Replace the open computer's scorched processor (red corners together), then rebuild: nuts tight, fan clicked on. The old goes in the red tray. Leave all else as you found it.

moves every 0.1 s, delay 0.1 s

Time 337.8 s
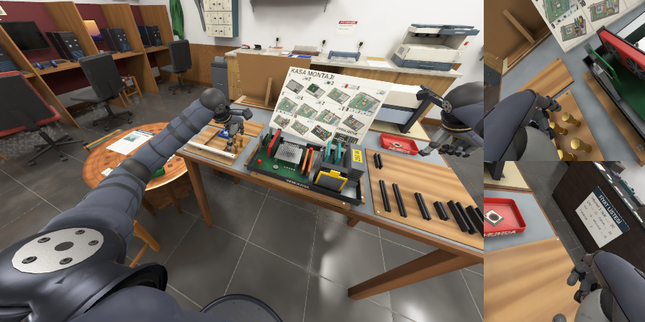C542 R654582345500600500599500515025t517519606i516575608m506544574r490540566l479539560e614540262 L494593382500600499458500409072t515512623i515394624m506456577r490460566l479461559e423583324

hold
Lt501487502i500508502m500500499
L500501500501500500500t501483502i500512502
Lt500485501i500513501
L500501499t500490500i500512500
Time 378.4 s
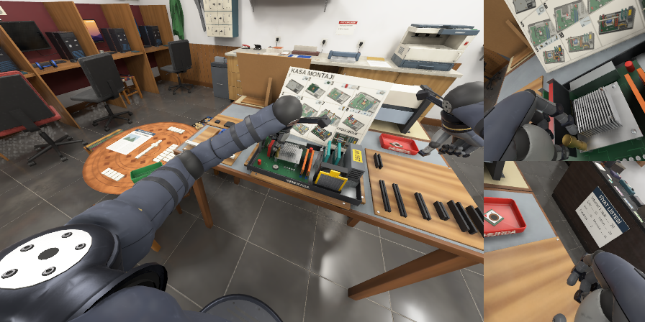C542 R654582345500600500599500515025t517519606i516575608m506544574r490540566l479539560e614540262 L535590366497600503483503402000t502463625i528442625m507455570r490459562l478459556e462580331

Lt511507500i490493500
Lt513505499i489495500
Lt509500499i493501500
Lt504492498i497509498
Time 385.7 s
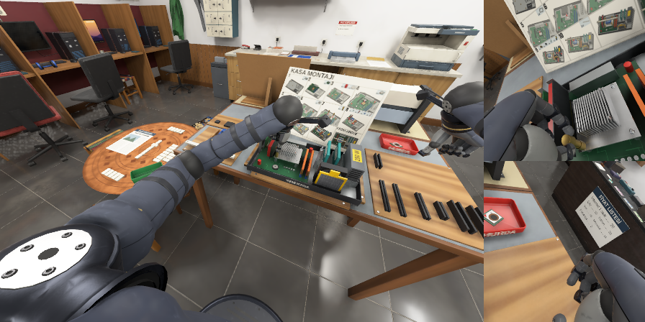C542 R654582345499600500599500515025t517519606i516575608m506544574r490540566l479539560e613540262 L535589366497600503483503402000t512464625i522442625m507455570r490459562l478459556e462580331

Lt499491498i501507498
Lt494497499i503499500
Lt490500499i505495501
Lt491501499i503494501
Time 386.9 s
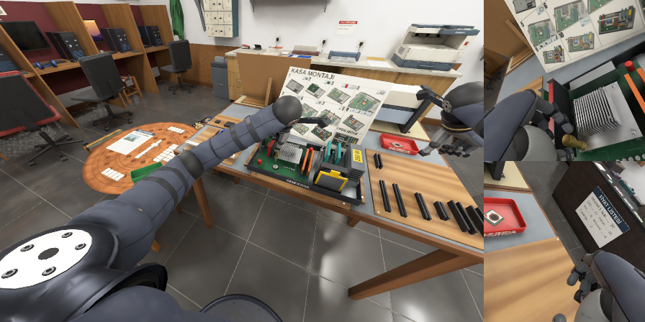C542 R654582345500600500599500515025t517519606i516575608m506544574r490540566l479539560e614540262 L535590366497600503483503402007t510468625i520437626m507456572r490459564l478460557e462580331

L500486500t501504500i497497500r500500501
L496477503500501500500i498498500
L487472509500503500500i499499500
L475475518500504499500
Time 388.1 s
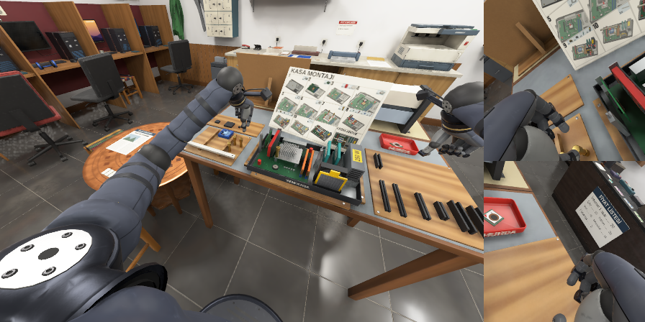C542 R654582345499600500599500515025t517519606i516575608m506544574r490540566l479539560e614540262 L503582390499600501463501407014t515473624i515433625m507456574r490460566l478460559e435576331

L479527515500504500500
L489521508500502500500
L496510502
L500502500
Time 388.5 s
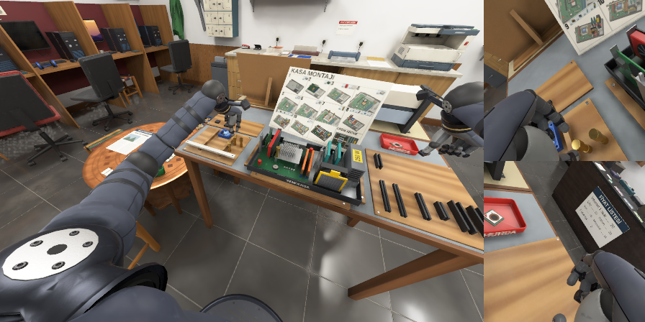C542 R654582345500600500599500515025t517519606i516575608m506544574r490540566l479539560e614540262 L493592397500600500458500409014t515473624i515433625m507456574r490460566l478460559e428579327

hold
hold
L500506500
L500513500
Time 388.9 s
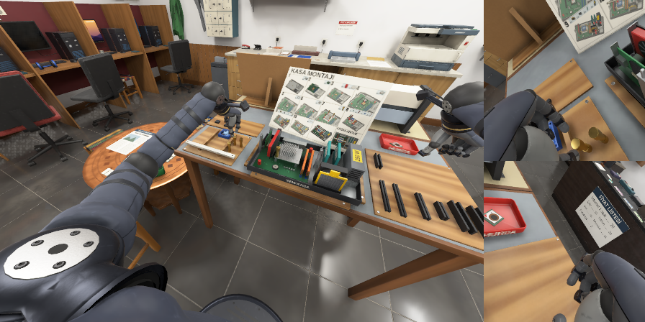C542 R654582345500600500599500515025t517519606i516575608m506544574r490540566l479539560e614540262 L492593397500600500458500409014t515473624i515433625m507456574r490460566l478460559e427580327

L500516500
L500513499
L500507500
L500503500
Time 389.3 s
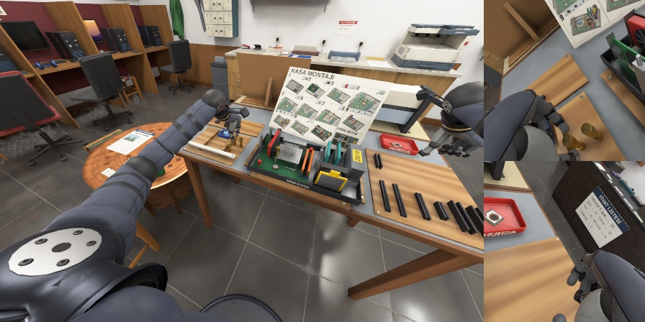C542 R654582345500600500599500515025t517519606i516575608m506544574r490540566l479539560e614540262 L493599397500600500458500409014t515473624i515433625m507456574r490460566l478460559e427582326

hold
hold
Lt500496500i500504500
Lt500495500i500505500
Lt500495500i500505500
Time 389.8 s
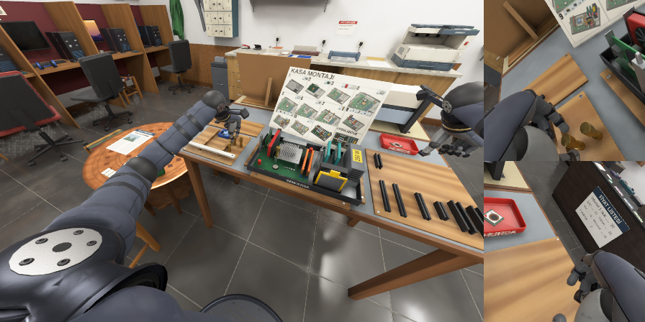C542 R654582345500600500599500515025t517519606i516575608m506544574r490540566l479539560e614540262 L493600397500600500458500409013t515473624i515433626m507456574r490460566l478460559e426583326

Lt500496500i500506500
Lt500496500i500505500
Lt500496500i501506500
Lt500498499i500503499
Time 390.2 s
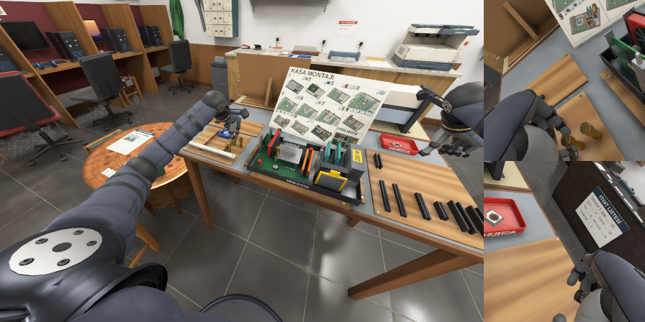C542 R654582345500600500599500515025t517519606i516575608m506544574r490540566l479539560e614540262 L493599397500600500458500409005t515468625i515439626m507456574r490460566l478460559e427583326

Lt500494498i501507498m500500499r500500499l501500499
Lt501489496i502511495m500500497r500500497l501500497
Lt501488496i502511496
L500499500t501487496i502512496m500500497r500500497
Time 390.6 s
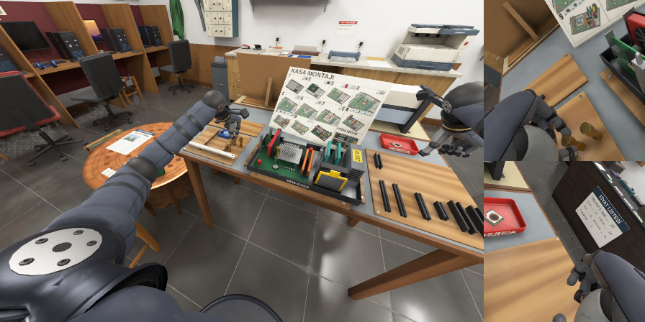C542 R654582345500600500599500515025t517519606i516575608m506544574r490540566l479539560e614540262 L493599397500600500458500409004t515467624i516441626m507456573r490460565l479460558e427583326

L500496500t501488497m500500497r500500497l500500498
L500492500m500500497l500500498
L500490499m500500497r500500497l500499498
L500491499
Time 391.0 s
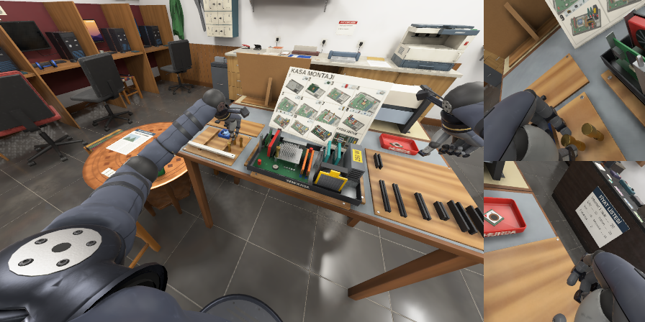C542 R654582345500600500599500515025t517519606i516575608m506544574r490540566l479539560e614540262 L493598397500600500458500409003t515467624i516441626m507456569r490460561l479460555e427582326

L500494500m500500497r500499497l500499498
hold
L500499500
Lt502488496m500500497r500499498l500499498
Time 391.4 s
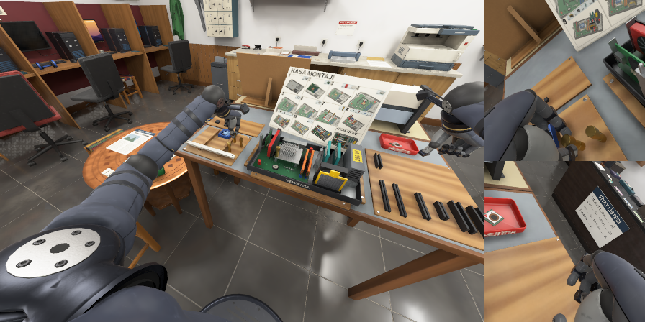C542 R654582345500600500599500515025t517519606i516575608m506544574r490540566l479539560e614540262 L493595397500600500458500409003t515467624i516441626m507456566r490459558l478459553e427581327

L500497499
L502486499
L505472499m500499499r499498499
L513461496
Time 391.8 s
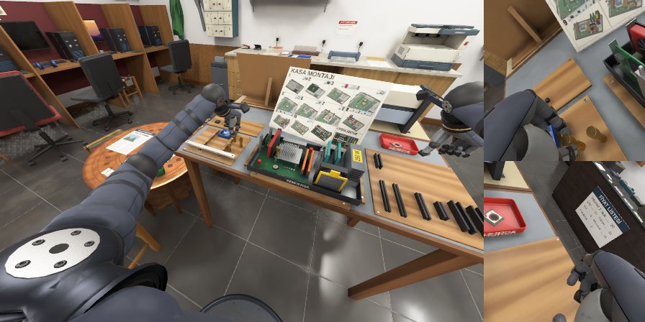C542 R654582345500600500599500515025t517519606i516575608m506544574r490540566l479539560e614540262 L493593397500600500458500409003t515467624i516441626m507456563r490459556l478458551e428580327

L521456493e520477513
L533460490
L541468487
L548479485
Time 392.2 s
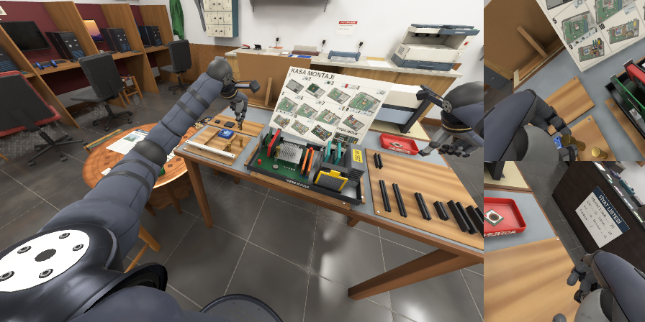C542 R654582345500600500599500515025t517519606i516575608m506544574r490540566l479539560e614540262 L502576394500600500458500409004t515467624i516441626m507455563r490457556l478458551e437571333

L551487485
L553495484
L552501484
L552506484501500500500
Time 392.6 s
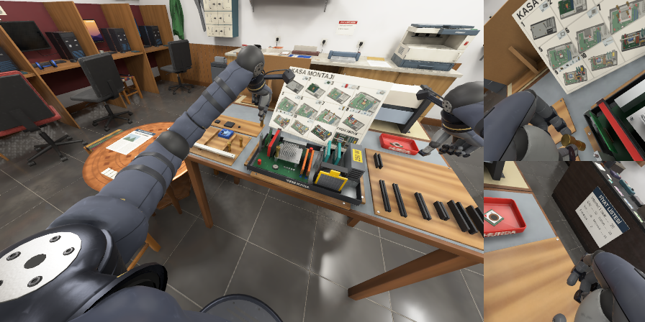C542 R654582345500600500599500515025t517519606i516575608m506544574r490540566l479539560e614540262 L523570388500600500458500409004t515467624i516441626m507455563r490457556l478458551e454566335

L552510484
L551514484
L549518484
L545523486e530503491
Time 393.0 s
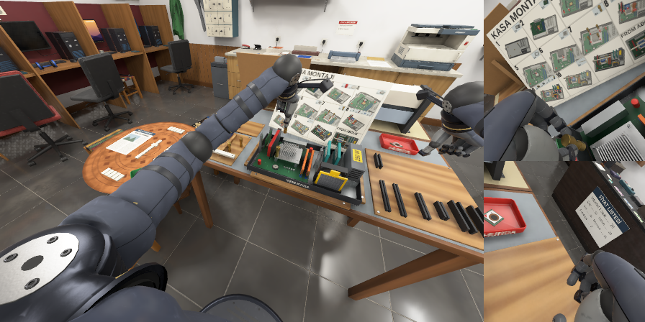C542 R654582345500600500599500515025t517519606i516575608m506544574r490540566l479539560e614540262 L546574381499600501458500409004t515467624i516441626m507455563r490457556l478458551e471566333

L537526489e524505491
L522524493e513508494
L508520497
L501512500
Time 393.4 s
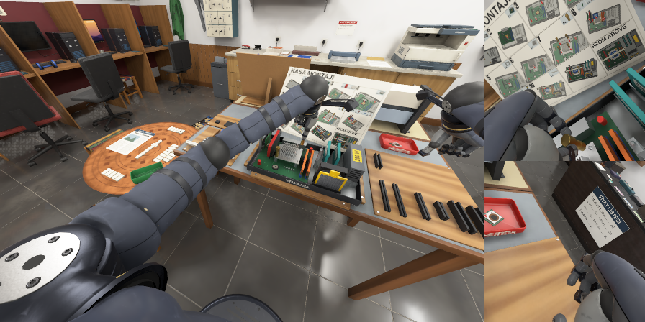C542 R654582345499600500599500515025t517519606i516575608m506544574r490540566l479539560e613540262 L561584376499600501458500409004t515467624i516441626m507455563r490457556l478458551e481568330

L500504500
hold
hold
L498502500
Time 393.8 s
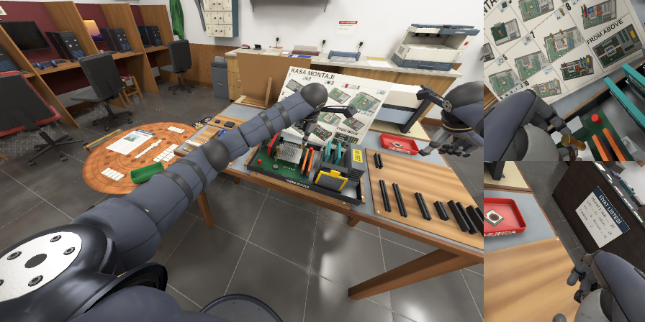C542 R654582345500600500599500515025t517519606i516575608m506544574r490540566l479539560e614540262 L562587376500600501458501409004t515467624i516441626m507455563r490457556l478458551e481570330

L498504500501500500500
L499505500
L499505500
L499504500
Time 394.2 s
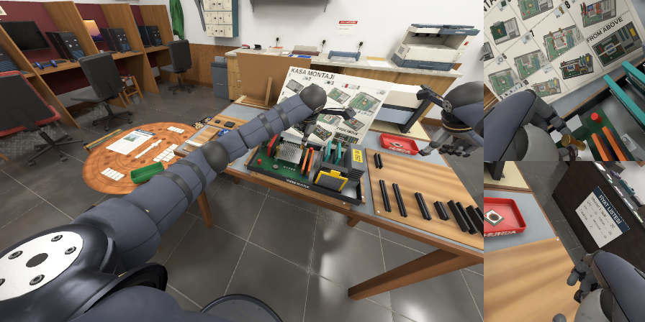C542 R654582345500600500599500515025t517519606i516575608m506544574r490540566l479539560e614540262 L561589376500600502458502409004t515467624i516441626m507455563r490457556l478458551e480572329

L500501500
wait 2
Lt501494498i501506498m500500501r500500501l500500501
Lt500504500i500496500m500500502r500501502
Lt500505500i500495500m500500503l500501502
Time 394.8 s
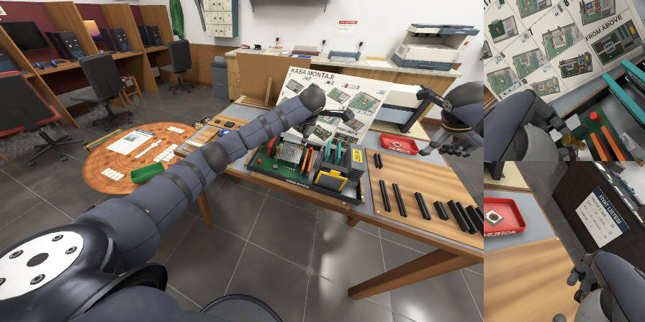C542 R654582345500600500599500515025t517519606i516575608m506544574r490540566l479539560e614540262 L561590376500600502458502409004t516467624i516441626m507455563r490457556l478458551e480572329

Lr500501502l501501502
Lt501502500i499498500m500500502r500500502l501501502
Lm500501502r500500502
Lt501499500i499501500l500500501
Lt501494499i501506499m500500502r500500501l500500501
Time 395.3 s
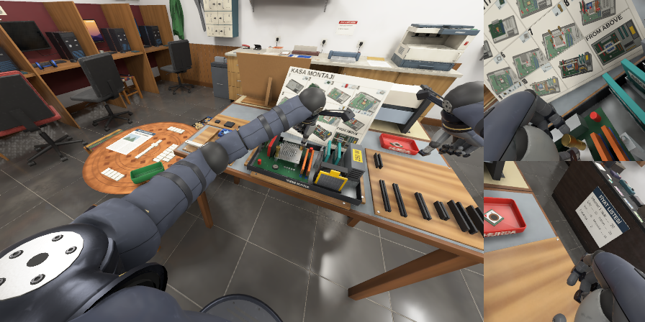C542 R654582345500600500599500515025t517519606i516575608m506544574r490540566l479539560e614540262 L561590376500600502458502409010t516471624i515436626m507455567r490458559l478459554e480572329

Lt501488498i502513498r500500501
Lt500484496i502516496
Lt497487497i502514496r500500501l501500501
Lm500500501
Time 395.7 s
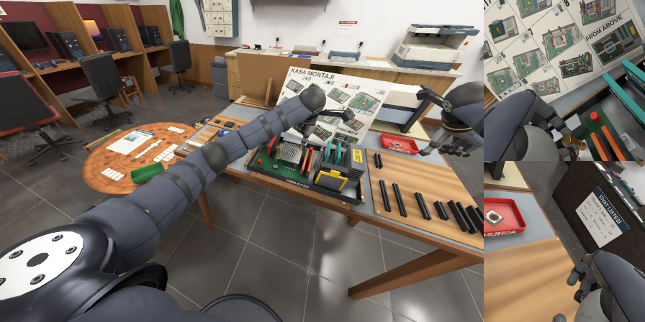C542 R654582345500600500599500515025t517519606i516575608m506544574r490540566l479539560e614540262 L561590376500600502458502409003t517466624i516441626m507455568r490458560l478459555e480572329

Lt497487496i503514495
Lt498486496i504514495
Lt498485496
Lt498484496i503515495
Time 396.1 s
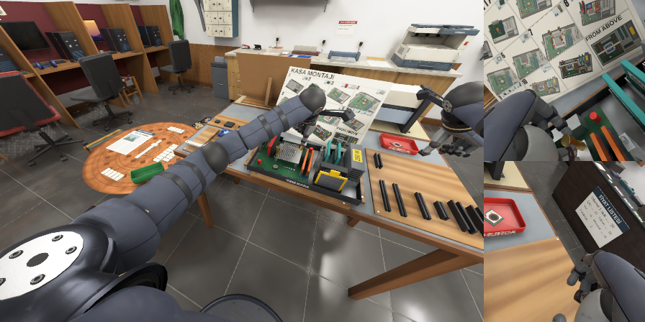C542 R654582345500600500599500515025t517519606i516575608m506544574r490540566l479539560e614540262 L561590376500600502458502409003t513466624i518441626m507455569r490458561l479459555e480572329

Li502515495
Lt500484496
Li500515495r500500501
Lt497498500i503501500
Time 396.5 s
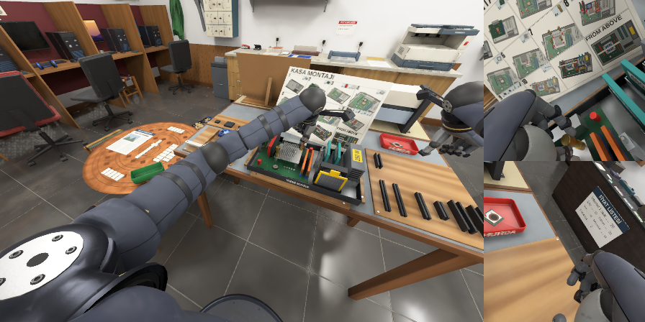C542 R654582345500600500599500515025t517519606i516575608m506544574r490540566l479539560e614540262 L561590376500600502458502409000t508464624i524444626m507455569r490458561l479459555e480572329

Lt495501500i504498500
Lt496502500i503497500
Lt500504500i500495500
Lt506506500i494494500
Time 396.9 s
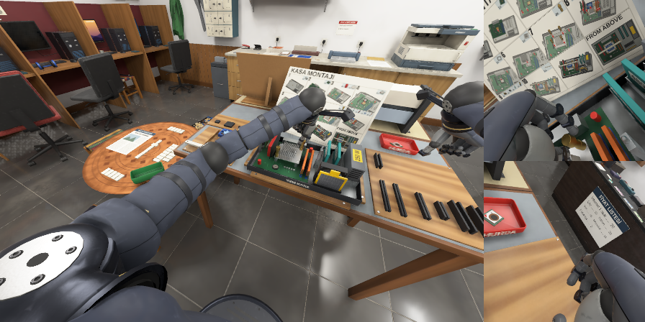C542 R654582345500600500599500515025t517519606i516575608m506544574r490540566l479539560e614540262 L561590376500600502458502409000t503464624i528443625m507455569r490458562l479459556e480572329

Lt511507500i489494500
Lt512506500i489496500
Lt508500500i494502500
Lt504491498i499509498
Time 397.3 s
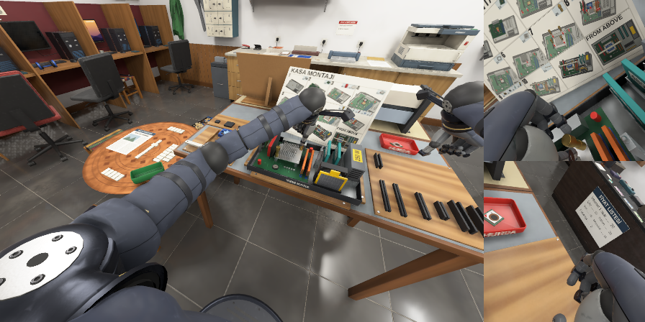C542 R654582345500600500599500515025t517519606i516575608m506544574r490540566l479539560e614540262 L561590376500600502458502409010t515471624i516437626m507455569r490458562l479459556e480572329

Lt502485497i502515497
Lt498486497i502515496
hold
Lt497487496
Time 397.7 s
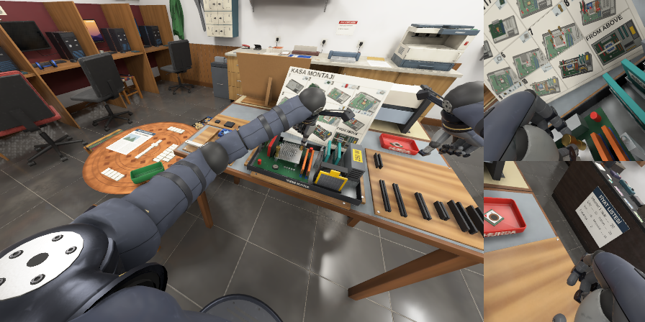C542 R654582345500600500599500515025t517519606i516575608m506544574r490540566l479539560e614540262 L561590376500600502458502409003t516466624i516441626m507455569r490458562l479459556e480572329

Lt498486496i503514495
Lt498485496i504514495
Li504515495
Lt499484496i503515495
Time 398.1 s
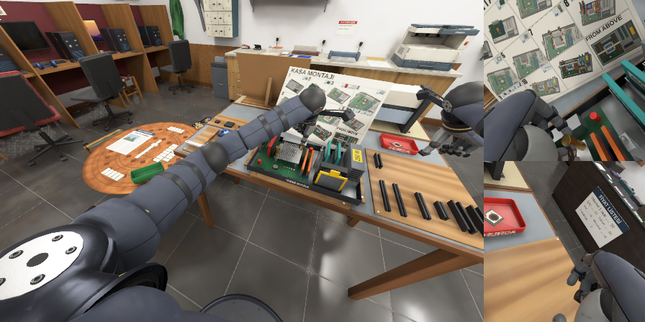C542 R654582345500600500599500515025t517519606i516575608m506544574r490540566l479539560e614540262 L561589376500600502458502409003t513466624i518441626m507455569r490458562l479459556e480572329

Lt500484496i502515495
Li501515495
Lt496497500i503503500
Lt495500500i503500500
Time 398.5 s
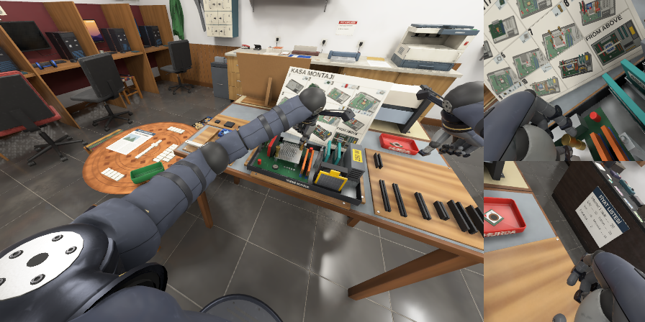C542 R654582345500600500599500515025t517519606i516575608m506544574r490540566l479539560e614540262 L561590376500600502458502409000t507463624i525445626m507455569r490458562l479459556e480572329

Lt495501500i504497500
Lt499502500i502496500
Lt504505500i497494500
Lt510507500i491494500
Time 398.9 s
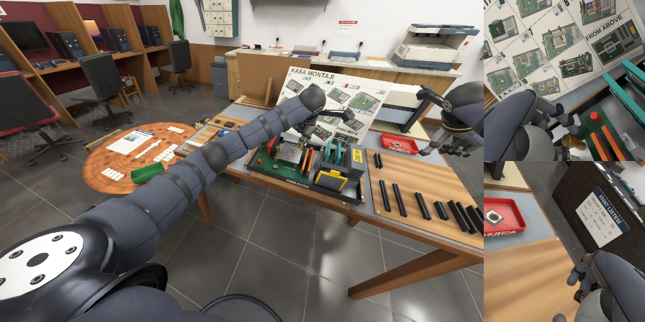C542 R654582345500600500599500515025t517519606i516575608m506544574r490540566l479539560e614540262 L561590376500600502458502409001t503464624i528442626m507455569r490458562l479459556e480572329

Lt513507500i488495500
Lt510503500i491499500
Lt505495499i496506499
Lt502487497i501514497
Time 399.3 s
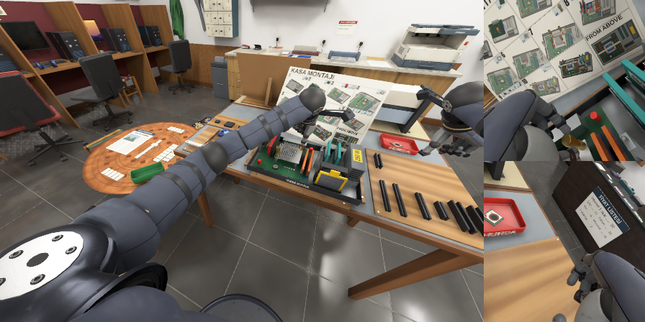C542 R654582345500600500599500515025t517519606i516575608m506544574r490540566l479539560e614540262 L561590376500600502458502409009t516470624i516437626m507455569r490458562l479459556e480572329

Lt500484496i502516496
Lt497487497
Lt497487496i502514495
Lt497487496i503514495
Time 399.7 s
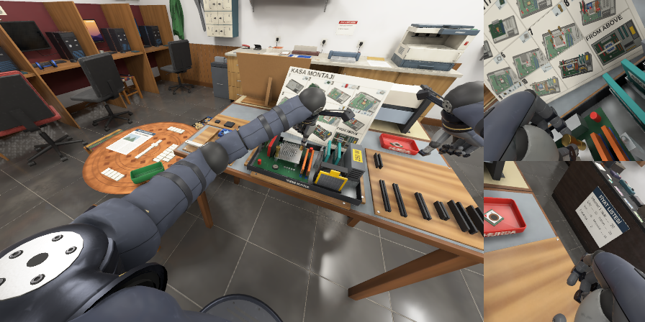C542 R654582345500600500599500515025t517519606i516575608m506544574r490540566l479539560e614540262 L561590376500600502458502409003t516466624i516441626m507455569r490458562l479459556e480572329

Lt498486496i504514495
Lt498485496i504514495
Lt499484496i504515495
Lt500484496
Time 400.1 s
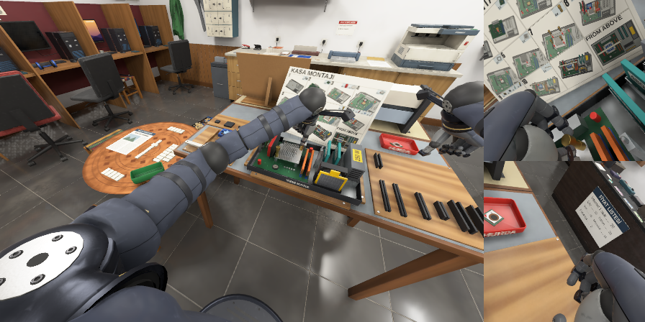C542 R654582345500600500599500515025t517519606i516575608m506544574r490540566l479539560e614540262 L561590376500600502458502409002t512466624i520442626m507455569r490458562l479459556e480572329

Lt501484496i501515495
hold
Lt496499500i502501500
Lt495501500i504498500
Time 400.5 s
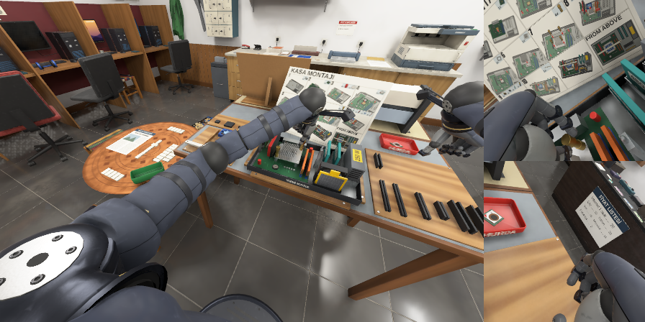C542 R654582345500600500599500515025t517519606i516575608m506544574r490540566l479539560e614540262 L561590376500600502458502409000t507463624i525445626m507455569r490458562l479459556e480572329

Lt496502500i503497500
Lt501504500i499495500
Lt507506500i493493500
Lt512507500i489494500
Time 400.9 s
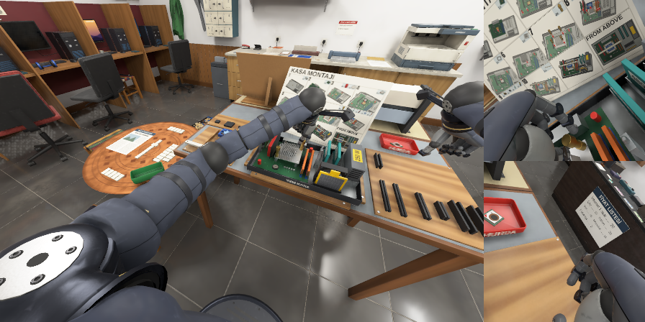C542 R654582345500600500599500515025t517519606i516575608m506544574r490540566l479539560e614540262 L561590376500600502458502409002t504465624i527441626m507455569r490458562l479459556e480572329

Lt511504500i490497500
Lt507498499i494503499
Lt503490498i499511498
Lt501485497i502516497
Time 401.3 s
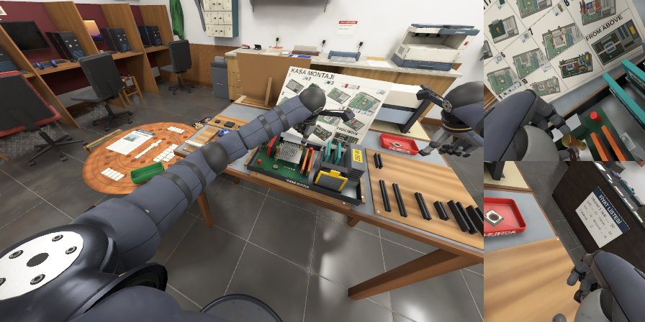C542 R654582345500600500599500515025t517519606i516575608m506544574r490540566l479539560e614540262 L561590376500600502458502409007t516468624i515438625m507455569r490458562l479459556e480572329

Lt498487497i503515496
Lt498487497
Lt498487496
Lt498486496
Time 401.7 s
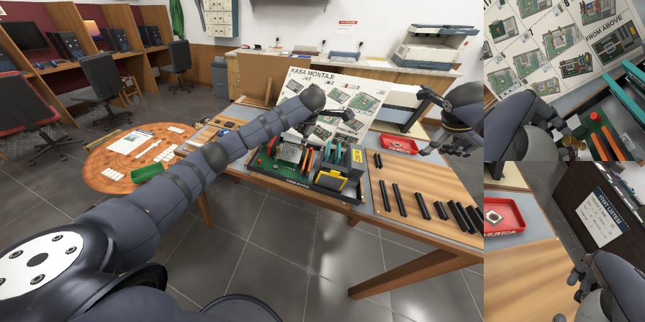C542 R654582345500600500599500515025t517519606i516575608m506544574r490540566l479539560e614540262 L561589376500600502458502409003t515467624i517441626m507455569r490458562l479459556e480572329

Lt499485496i503514495
Lt499484496
Li503515495
Lt501484496
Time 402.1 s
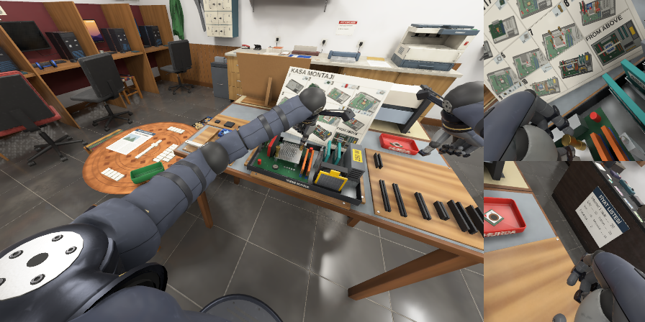C542 R654582345500600500599500515025t517519606i516575608m506544574r490540566l479539560e614540262 L561589376500600502458502409002t510465624i520442626m507455569r490458562l479459556e480572329

Li500515495
Lt497498500i503502500
Lt495500500i504499500
Lt495501500i505498500
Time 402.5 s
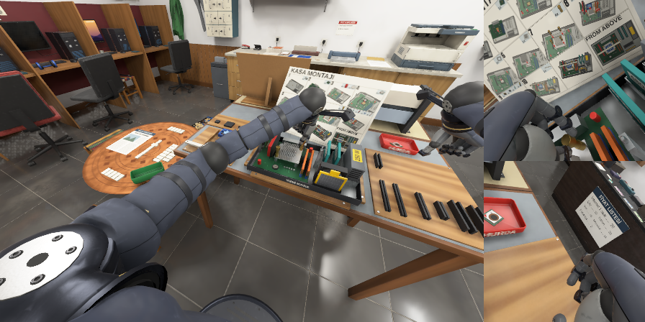C542 R654582345500600500599500515025t517519606i516575608m506544574r490540566l479539560e614540262 L561589376500600502458502409000t506464624i525444626m507455569r490458562l479459556e480572330

Lt498503500i501496500
Lt505506500i496494500
Lt511507500i490494500
Lt513507500i489496500
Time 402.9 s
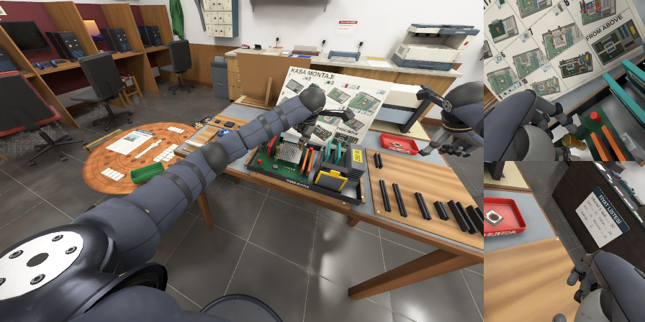C542 R654582345500600500599500515025t517519606i516575608m506544574r490540566l479539560e614540262 L561590376500600502458502409003t506466624i525439626m507455569r490458562l479459556e480572329

Lt509501499i492501499
Lt504493498i497508498
Lt501486497i501514497
Lt500485497i502515497
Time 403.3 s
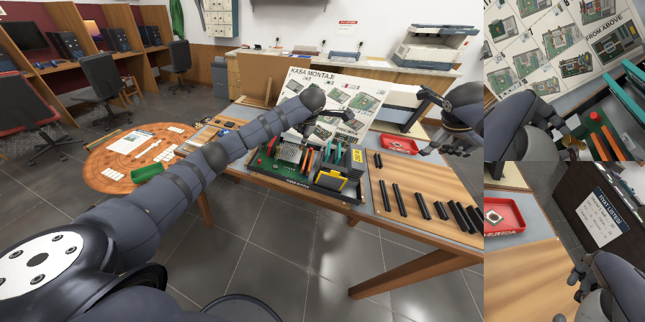C542 R654582345500600500599500515025t517519606i516575608m506544574r490540566l479539560e614540262 L561590376500600502458501409005t517467623i516440625m507455569r490458562l479459556e480572329

Lt497487497i502514496
Li503514495
Lt497487496
Lt498486496i504514495
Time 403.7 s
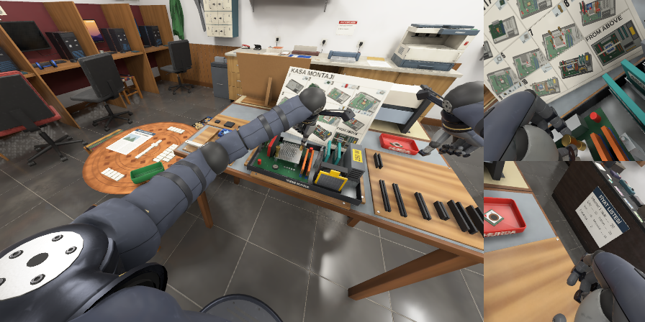C542 R654582345500600500599500515025t517519606i516575608m506544574r490540566l479539560e614540262 L561589376500600502458502409003t514466624i516441626m507455569r490458562l479459556e480572329

Lt499485496
Lt499484496i503515495
Li502515495
Lt501484497
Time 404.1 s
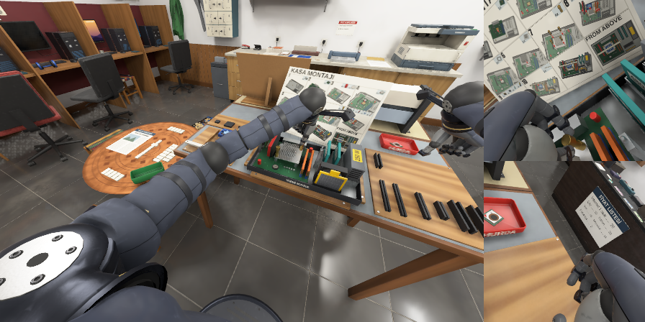C542 R654582345500600500599500515025t517519606i516575608m506544574r490540566l479539560e614540262 L561589376500600502458502409001t510465624i521442626m507455569r490458562l479459556e480572330

Li499514495
Lt496499500i503500500
Lt495502500i505498500
Lt497503500i503496500
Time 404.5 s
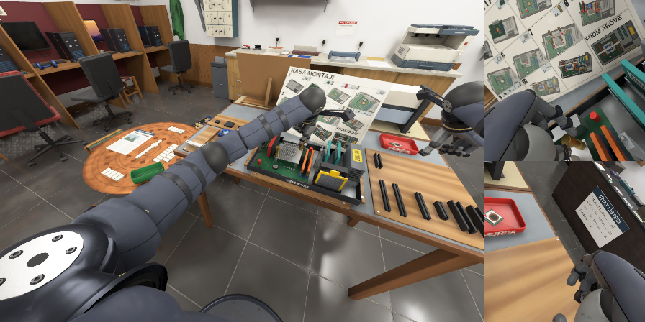C542 R654582345500600500599500515025t517519606i516575608m506544574r490540566l479539560e614540262 L561589376500600502458502409000t505463624i526445626m507455569r490458562l479459556e480572330

Lt502505500i498494500
Lt509507500i492494500
Lt512507500i488495500
Lt511504500i491499500
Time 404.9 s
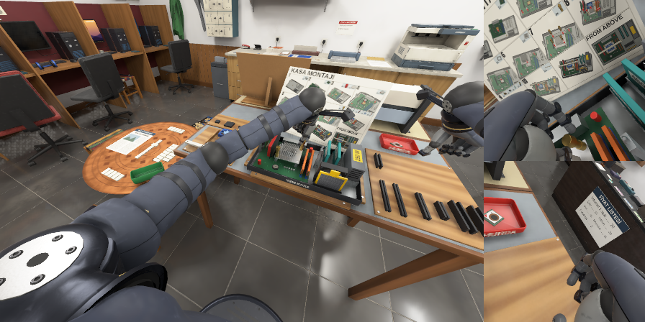C542 R654582345500600500599500515025t517519606i516575608m506544574r490540566l479539560e614540262 L561590376500600502458501409006t509467624i523438626m507455569r490458562l479459556e480572329

Lt506496499i495505499
Lt502488497i500512497
Lt501485496i502515496
Lt498487496i503514496
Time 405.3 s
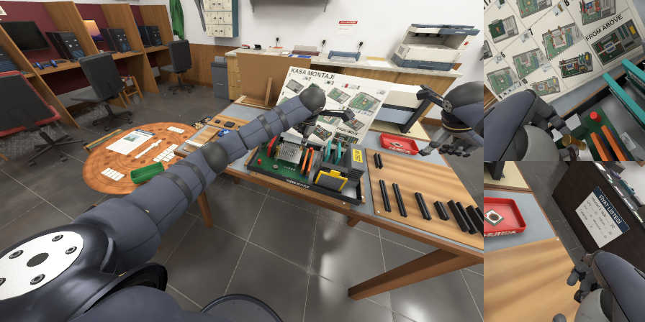C542 R654582345500600500599500515025t517519606i516575608m506544574r490540566l479539560e614540262 L561590376500600502458501409004t516467624i516440625m507455569r490458562l479459556e480572329

hold
Lt498487497i503514496
Lt498486496
Lt498485496i502514495
